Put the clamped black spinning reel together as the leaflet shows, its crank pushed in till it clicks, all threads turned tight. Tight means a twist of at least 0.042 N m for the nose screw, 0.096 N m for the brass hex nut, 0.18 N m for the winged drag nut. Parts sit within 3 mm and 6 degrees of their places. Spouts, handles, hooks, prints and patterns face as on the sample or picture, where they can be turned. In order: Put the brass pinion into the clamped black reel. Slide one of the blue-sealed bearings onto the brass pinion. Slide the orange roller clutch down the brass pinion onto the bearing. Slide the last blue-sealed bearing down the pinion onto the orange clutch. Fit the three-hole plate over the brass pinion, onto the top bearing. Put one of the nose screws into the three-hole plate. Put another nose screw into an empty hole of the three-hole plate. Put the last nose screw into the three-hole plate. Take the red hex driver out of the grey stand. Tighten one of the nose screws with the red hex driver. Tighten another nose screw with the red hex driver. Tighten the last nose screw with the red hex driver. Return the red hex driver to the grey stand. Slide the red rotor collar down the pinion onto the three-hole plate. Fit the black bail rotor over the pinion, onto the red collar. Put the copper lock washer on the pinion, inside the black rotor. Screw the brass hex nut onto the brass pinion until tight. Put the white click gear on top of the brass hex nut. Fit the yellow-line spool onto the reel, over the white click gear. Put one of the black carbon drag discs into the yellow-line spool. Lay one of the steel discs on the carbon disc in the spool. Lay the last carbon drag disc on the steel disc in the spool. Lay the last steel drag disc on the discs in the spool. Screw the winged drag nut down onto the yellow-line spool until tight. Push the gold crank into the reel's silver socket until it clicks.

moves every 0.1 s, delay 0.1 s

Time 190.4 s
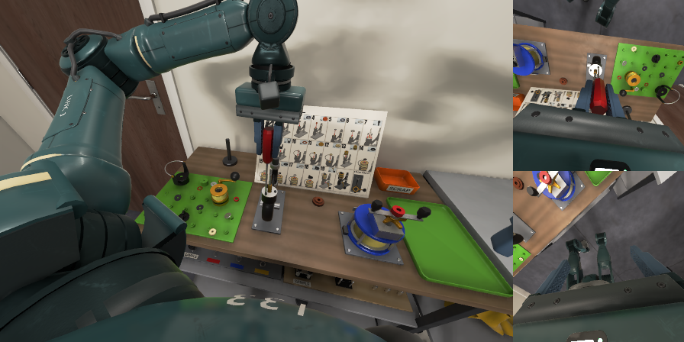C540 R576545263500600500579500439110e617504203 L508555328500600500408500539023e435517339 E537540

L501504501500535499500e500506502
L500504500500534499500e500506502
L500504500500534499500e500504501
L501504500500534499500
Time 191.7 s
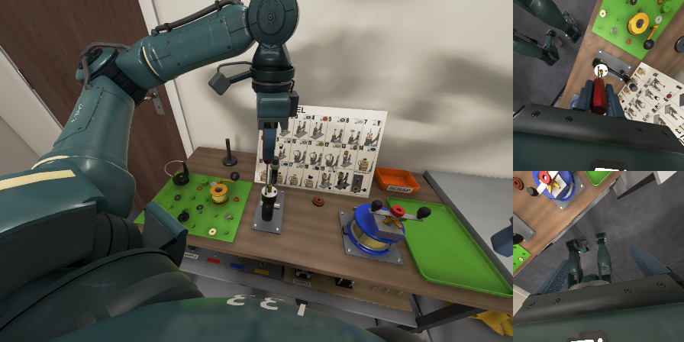C540 R576545263500600500579500439110e617504202 L508555328500600500499500600023e437522340 E537540

L500495500
L500495500
L500497500
L500499500500497500500
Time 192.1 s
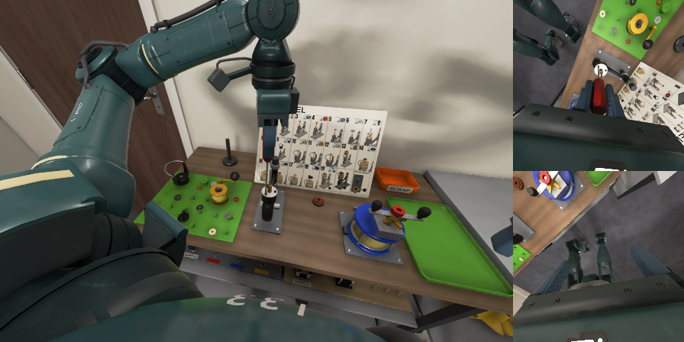C540 R576545263500600500579500439110e617504202 L508554328500600500499500600023e437521340 E537540

L500499500500478500500e498495498
L500500500500458500500
L500500500500449500500e497493497
L500500501500447500500
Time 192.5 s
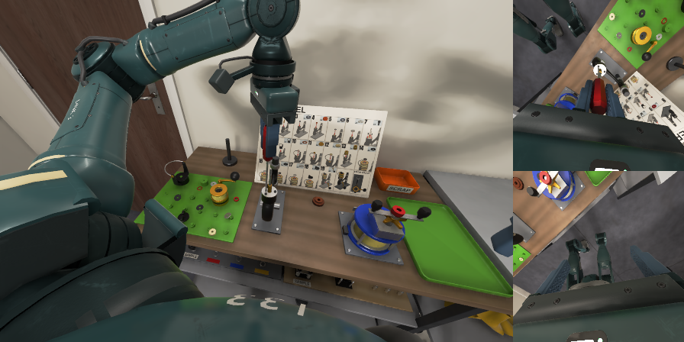C540 R576545263500600500579500439110e617504202 L508553328499600500466500594023e437520340 E537540

L500500501500447499500
L500500500500447499500e497493496
L500500500500448500500
L500499500500447500500
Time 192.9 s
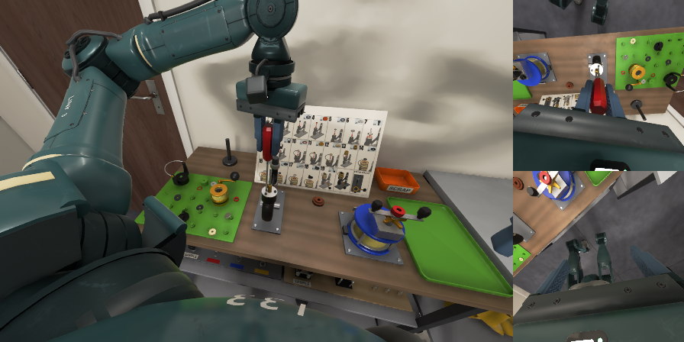C540 R576545263500600500579500439110e617504202 L508553328500600500409500541023e435517338 E537540

L500500500499447500500e498492496
L500500500499447500500
L500500500500447500500
L499500500500448500500e498493496
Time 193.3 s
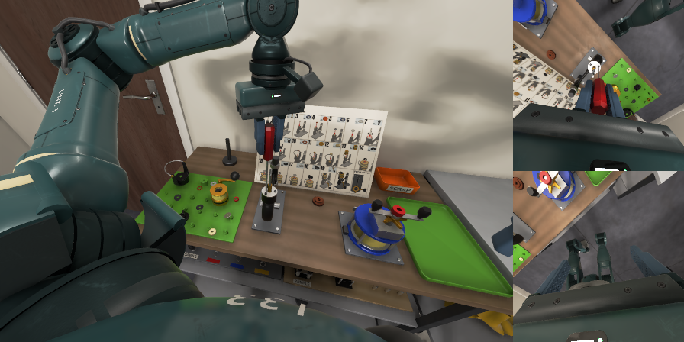C540 R576545263500600500579500439110e617504202 L508553328500600500407500462023e435514337 E537540

L499500500500447500500
L500500500500447500500
L500500500500447500500e499491496
L500500500500451500500
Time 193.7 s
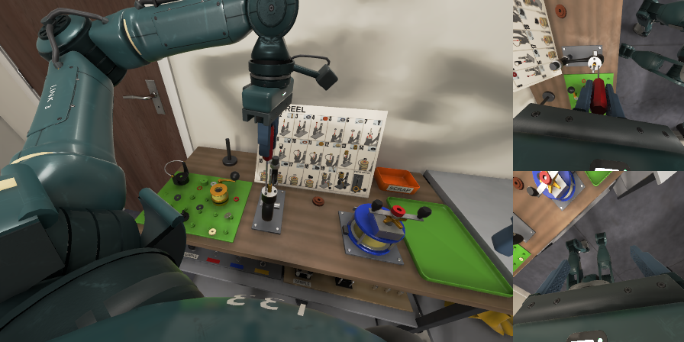C540 R576545263500600500579500439110e617504202 L507553328500600500463500407023e434511335 E537540

L500499500500470500500
L500500500500489500500
hold
hold
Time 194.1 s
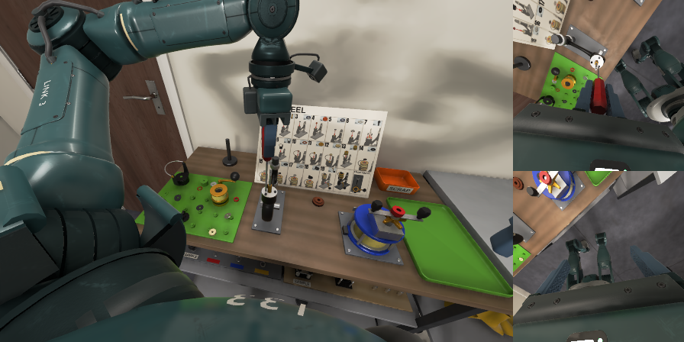C540 R576546263500600500579500439110e617504202 L507554328500600500510500400023e433509334 E537540

hold
L500501500
L500505499
L500507499500502500500
L500505500500515500500
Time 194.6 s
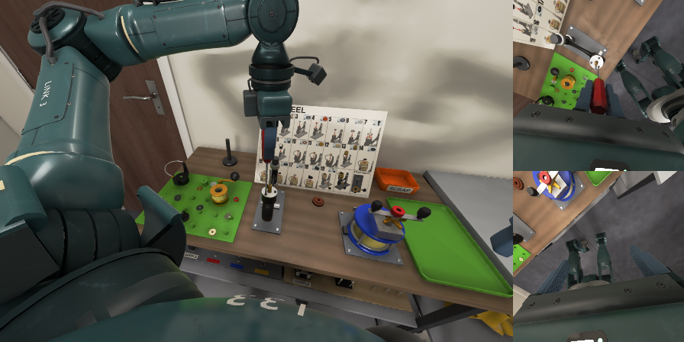C540 R576546263500600500579500439110e617504202 L507555328500600500509500400023e433510335 E537540

L500502501500528500500e500503501
L500502501500534500500
L500502500500536500500
L500502500500536500500
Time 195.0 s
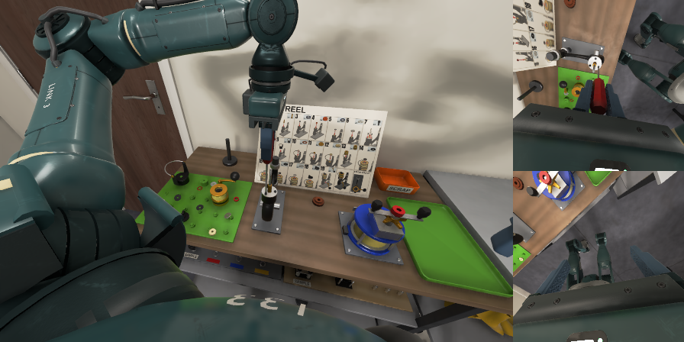C540 R576545263500600500579500439110e617504202 L507555328500600500469500405023e433511335 E537540

L500502500500536500500e500504502
L500501500500536500500
L500501500500535500500
L500501500500535500500
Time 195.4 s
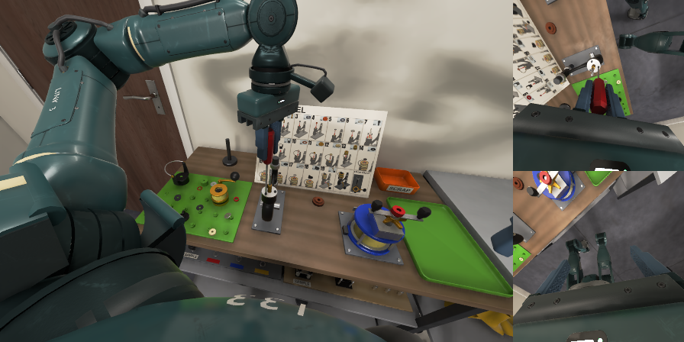C540 R576545263500600500579500439110e617504202 L507556328500600500424500435023e434513336 E537540

L500501500500534500500e501503501
L500501500500525500500
L500500500500496500500
hold
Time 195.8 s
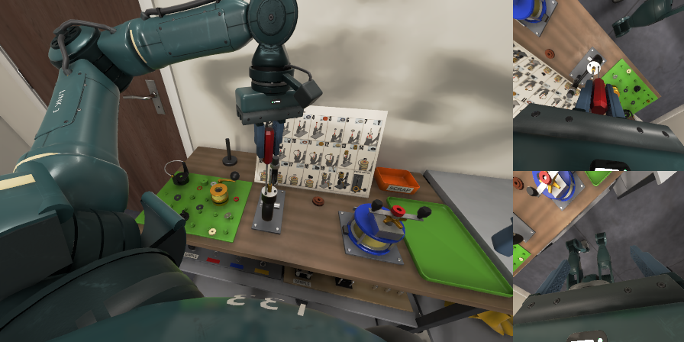C540 R576545263500600500579500439110e617504202 L507555328500600500405500469023e434515337 E537540

hold
hold
hold
L500500500500508500500
L500500500500515500500
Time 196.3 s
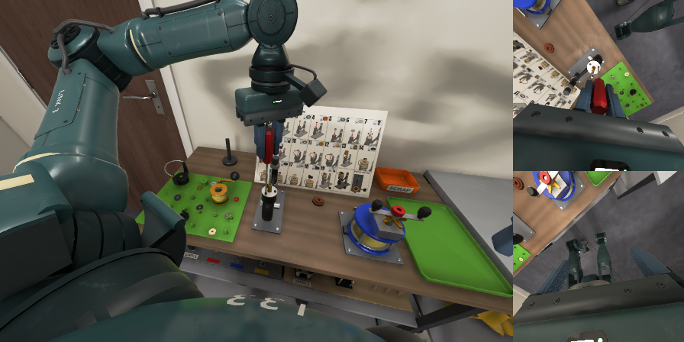C540 R576545263500600500579500439110e617504202 L507555328500600500408500461023e434514337 E537540

L500500500500518500500
L500501500500517500500
L500501500500511500500
hold
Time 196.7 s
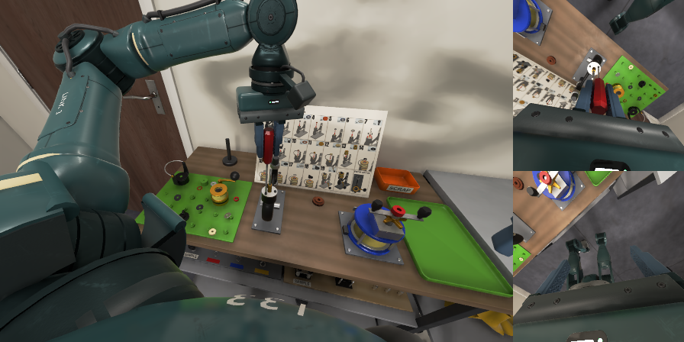C540 R576545263500600500579500439110e617504202 L507555328500600500401500484023e435516338 E537540

hold
L500501500500497500500
L500500500500494500500
L500497500500495500500
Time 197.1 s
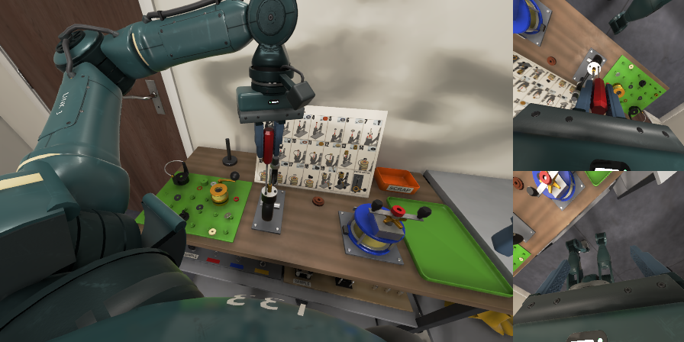C540 R576545263500600500579500439110e617504202 L507555328500600500402500483023e435516338 E537540

L500494500
L500492500
L501492500
L500495500
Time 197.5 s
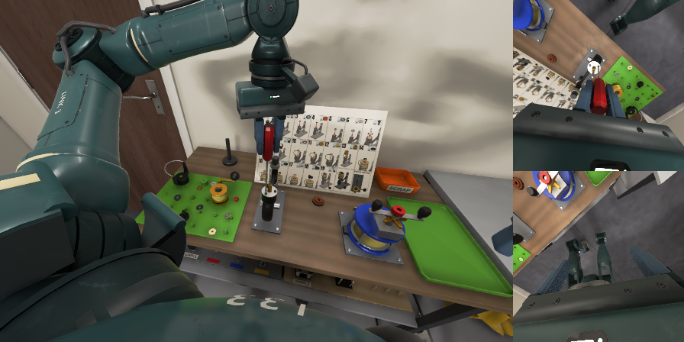C540 R576545263500600500579500439110e617504202 L507553328500600500402500480023e435515337 E537540

L500498500
hold
hold
L499500501500478500500e499496498
L499500501500457500500
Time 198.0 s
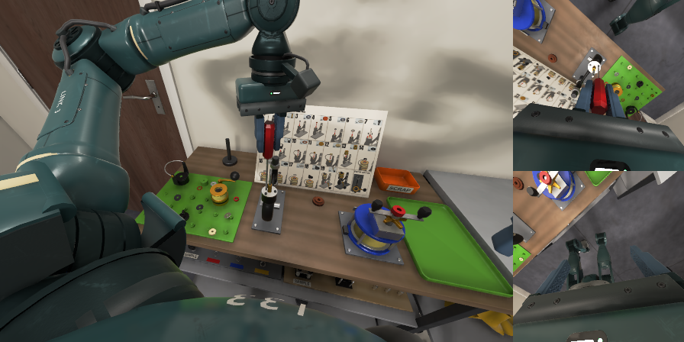C540 R576545263500600500579500439110e617504202 L508552328500600500402500479023e435515337 E537540

L498500501500450500500e497493496
L497500501500450500500
L496500502499450500500e494494495
L495500503499449500500e494495495
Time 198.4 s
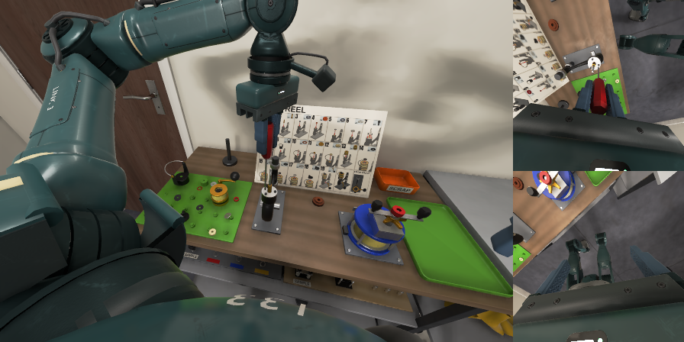C540 R576545263500600500579500439110e617504202 L507552329500600500439500421023e434512336 E537540

L496499504500449500500e494495495
L497500505500450500500e496495496
L498500507500450500500e497495496
L499500507500450500500e498494496
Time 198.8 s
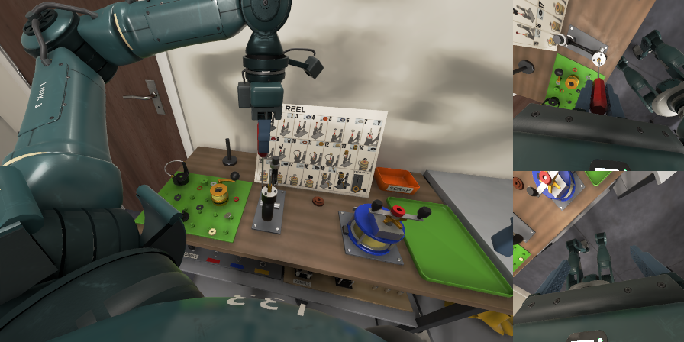C540 R576545263500600500579500439110e617504202 L505552330500600500511500401023e431510334 E537540

L502500506500450500500e501494497
L503499506500450500500e503493498
L504499506500450500500e503492497
L505500504500449500500e504490496
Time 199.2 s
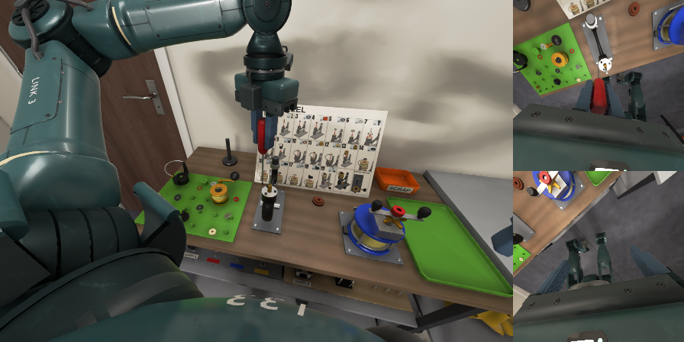C540 R576545263500600500579500439110e617504202 L505552333500600500577500436023e431507332 E537540

L506500502500450500500e505490496
L505500502500450500500e505490496
L504500501500450500500e504491496
L504500500500450500500e503490495
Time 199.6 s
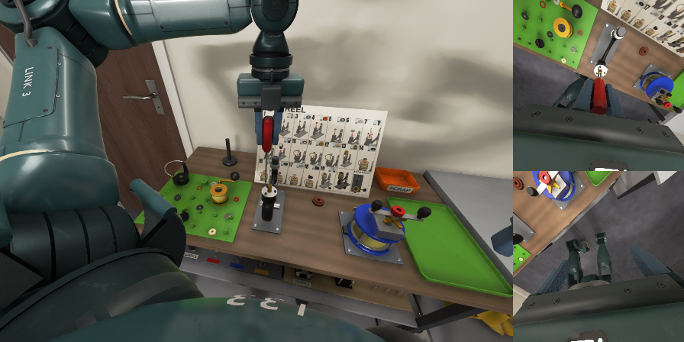C540 R576545263500600500579500439110e617504202 L508552335500600500600500509023e433503331 E537540

L503500500500449500500e502492495
L502500500500449500500e501498499
L501501500500450500500
L500502500500453500500
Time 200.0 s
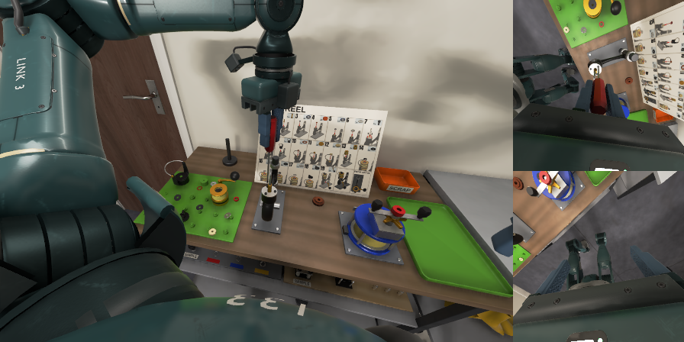C540 R576545263500600500579500439110e617504202 L509552335500600500565501576023e434500329 E537540

L500501499500471500500
L500500500500490500500
hold
hold
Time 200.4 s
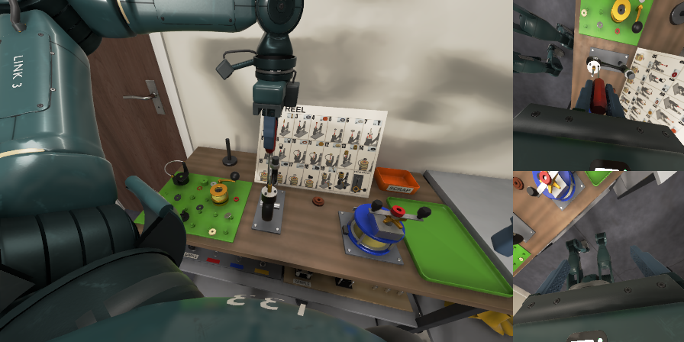C540 R576545263500600500579500439110e617504202 L509553335500600500525501597023e434499328 E537540

hold
L499501499
L499503499
L500504500500504500500
L500503500500522500500
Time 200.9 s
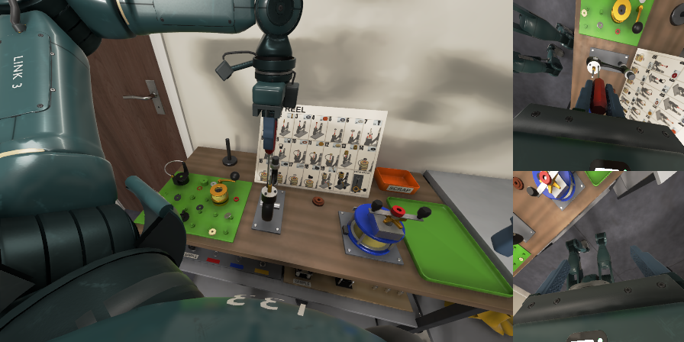C540 R576545263500600500579500439110e617504202 L509553334500600500525500597023e434499328 E537540

L500501500500541500500e499507505
L499501500500550500500
L500501500500552500500
L500501500500551500500e500508505
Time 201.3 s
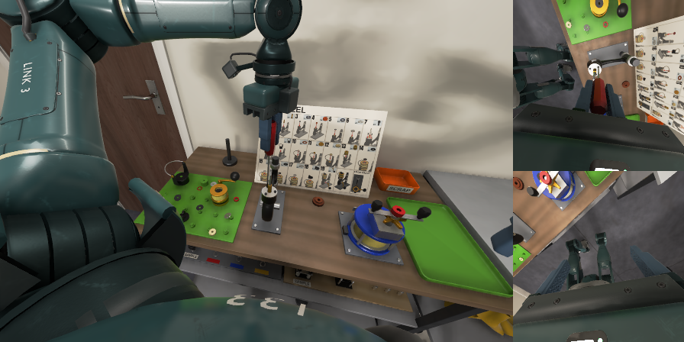C540 R576545263500600500579500439110e617504202 L509554335500600500571500571023e434502331 E537540

L500501500500551500500
L500502500500552500500
L500502500500552500500e500508504
L500502500499551500500
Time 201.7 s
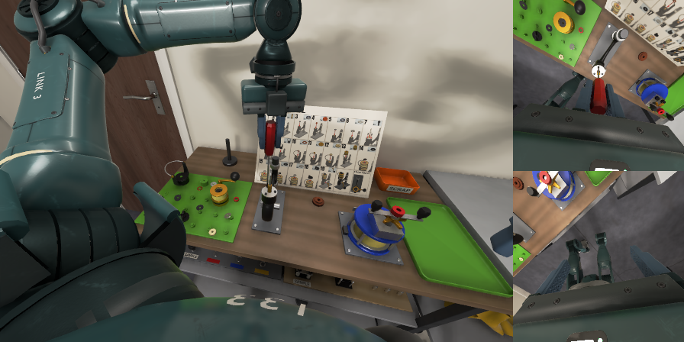C540 R576546263500600500579500439110e617504202 L509554335500600500600500500023e434506333 E537540

L500503500499552500500
L500503500500552500500e500508504
L500503500500552500500
L500503500499552500500
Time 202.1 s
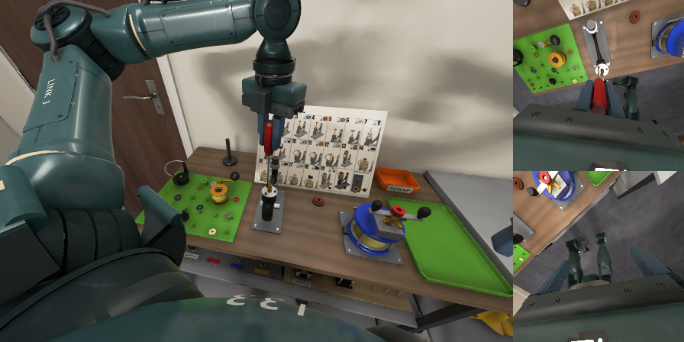C540 R576545263500600500579500439110e617504202 L509554335500600500570500429023e434509335 E537540

L500503500499552500500e500506503
L500503500500552500500
L500503500500552500500
L500503500500552500500e501507503
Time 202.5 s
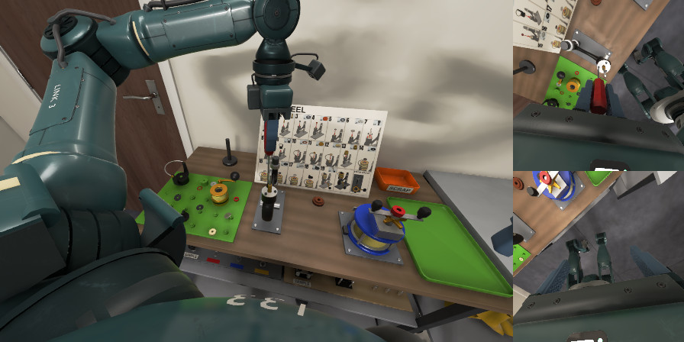C540 R576545263500600500579500439110e617504202 L509554335500600500499500400023e435512336 E537540

L500503500500551500500
L500503500500551501500
L500503500500552501500e502505503
L500502500500552500500
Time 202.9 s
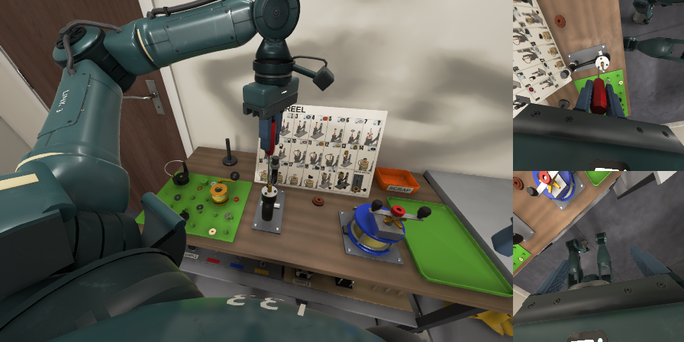C540 R576545263500600500579500439110e617504202 L509554335500600500428500430023e436515338 E537540

L500501500500552499500
L500501500500552500500e501505502
L500501500500551500500
L500501500500552500500
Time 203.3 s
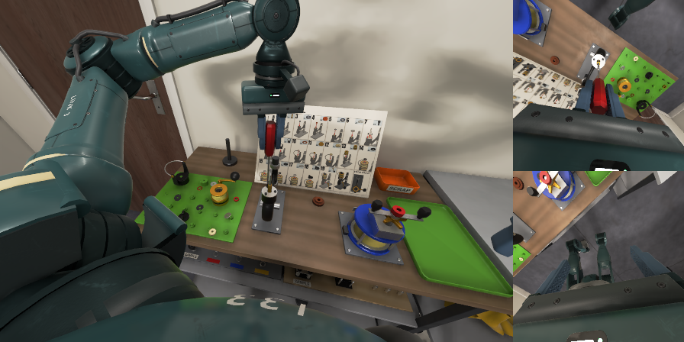C540 R576545263500600500579500439110e617504202 L509555335500600500400500502023e436518339 E537540

L500501500500552500500e501505502
L500501500500552500500
L500500500500552500500
L500500500500552500500e501505502
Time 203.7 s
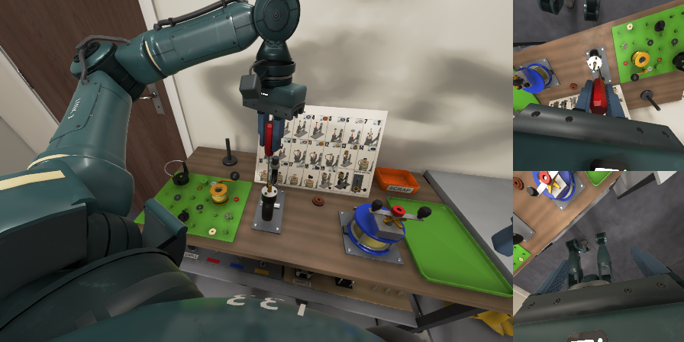C540 R576545263500600500579500439110e617504202 L509555335500600500431500573023e437520340 E537540

L500500500500548500500
L500500500500530500500
hold
L500500500500501500500
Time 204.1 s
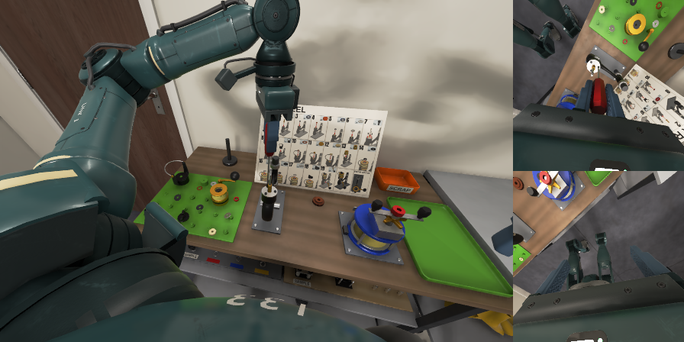C540 R576545263500600500579500439110e617504202 L509555334500600500490500599023e438522341 E537540

hold
hold
L500498500
L500496500
L500496500
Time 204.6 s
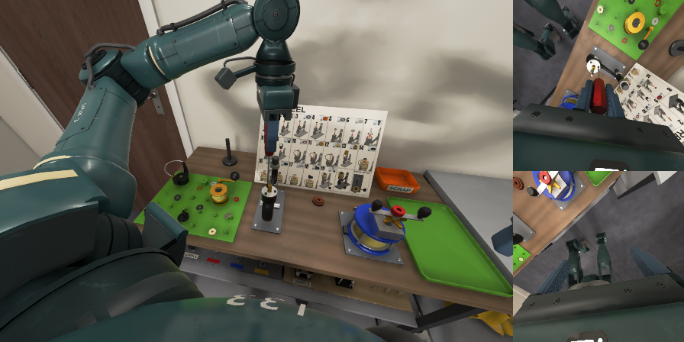C540 R576545263500600500579500439110e617504202 L509554334500600500491500600023e438522341 E537540

L500497500
L500498500
L500499500500497500500
L500500500500478500500
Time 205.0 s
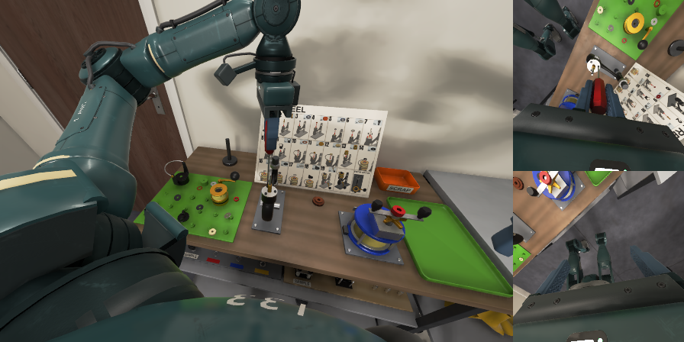C540 R576545263500600500579500439110e617504202 L509553334500600500490500599023e438522341 E537540

L500500500500457500500e498492497
L500500500500448500500
L500500500500447500500
L500500500500446500500e499495498
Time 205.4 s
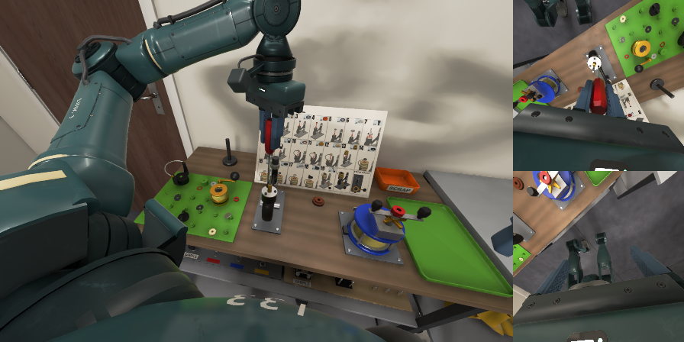C540 R576545263500600500579500439110e617504202 L509553334500600500433500574023e437520340 E537540

L500499500500447500500
L500500500500447500500e498493497
L500500500500447500500
L500500500500446500500
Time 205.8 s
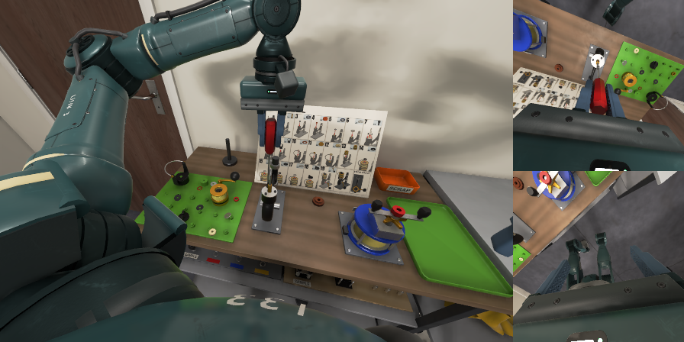C540 R576545263500600500579500439110e617504202 L509553335500600500400500502023e436517339 E537540

L500500500500447500500e499493497
L500500500500447500500
L500499500499446500500e498492496
L500500500499446500500
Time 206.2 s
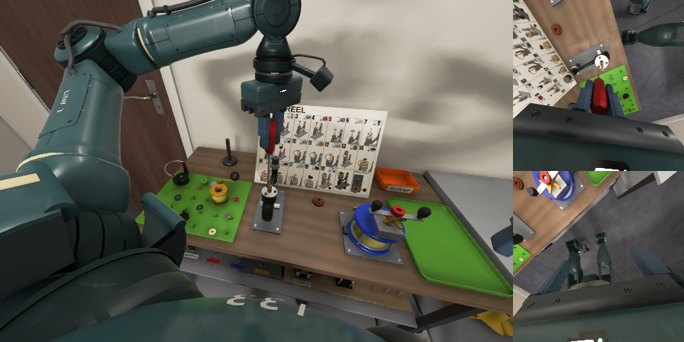C540 R576545263500600500579500439110e617504202 L509553334500600500430500428023e436515338 E537540

L500500501500447500500
L500500500500447501500e499491496
L500500500500446500500
L500499500500446500500
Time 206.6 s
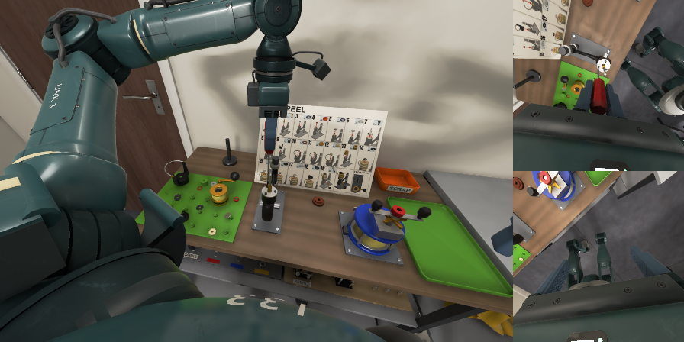C540 R576545263500600500579500439110e617504202 L509553335499600500504500400023e435512336 E537540

L499500500500446500500e498493496
L500500500500446500500
L500500499500447500500
L500500500499446500500e498491495
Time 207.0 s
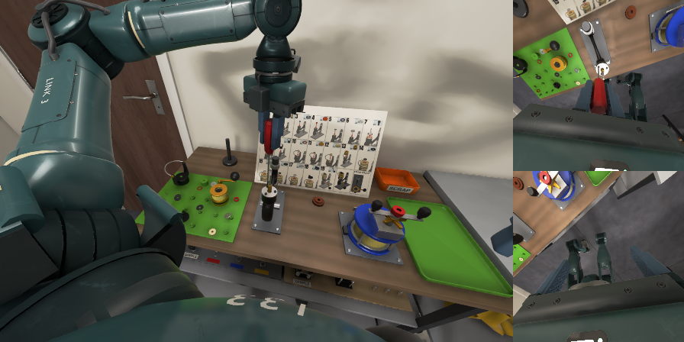C540 R576545263500600500579500439110e617504202 L509553335500600500576500435023e434509334 E537540

L500500500499446500500
L500499500500447500500
L500500500500446500500e499491494
L500500500500446500500
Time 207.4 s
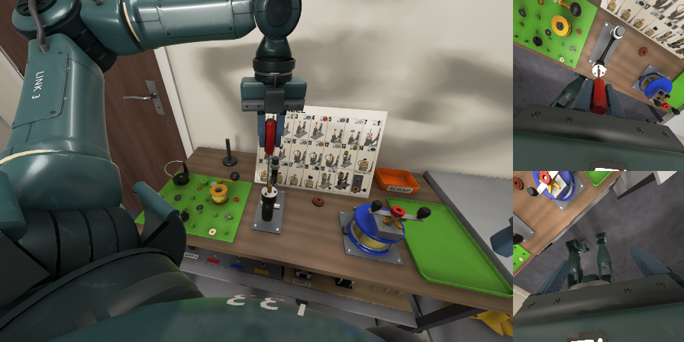C540 R576546263500600500579500439110e617504202 L509554335500600499599500511023e434505333 E537540

L500499500500450500500
L500500500500469500500
L500500500
hold
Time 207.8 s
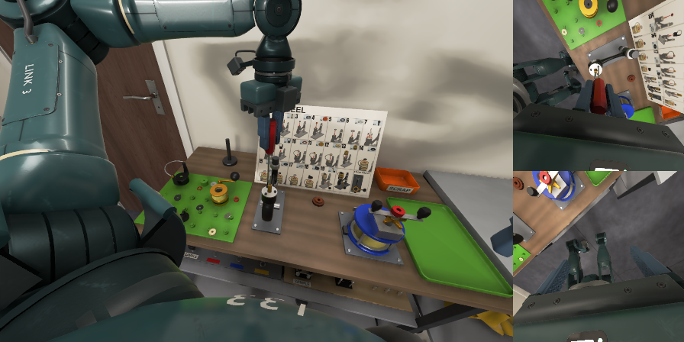C540 R576545263500600500579500439110e617504202 L509554335500600499577500564023e434502331 E537540

L500499500500500500500
L500500500
hold
L499501500
L499504500
L500507500500504500500
